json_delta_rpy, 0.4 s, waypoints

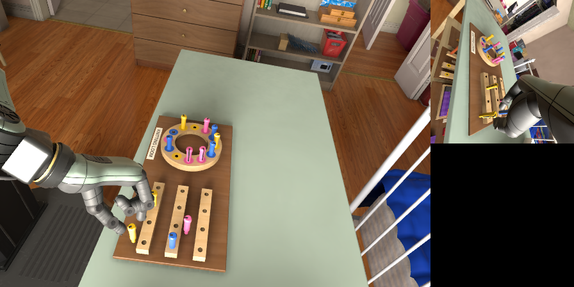R 445 -197 89, 34 -26 -90, 68 73 4, 10, tips 19 35 149, 21 77 150, 8 52 90, -13 48 80. Camera 573 -467 582, 0 71 -70, 98 13 13

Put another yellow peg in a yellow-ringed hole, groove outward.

{"arm": {"position": {"x": 1.4, "y": -0.9, "z": -28.9}, "rotation": {"roll": -0.5, "pitch": -0.2, "yaw": -0.1}, "thumb": {"thumb_x": -0.6, "thumb_y": 0.4, "thumb_z": 0.0}, "index": {"index_x": -0.2, "index_y": 0.0, "index_z": 0.0}, "middle": {"middle_x": -0.1, "middle_y": 0.3, "middle_z": -0.1}, "ring": {"ring_x": 0.0, "ring_y": 0.0, "ring_z": 0.1}}}
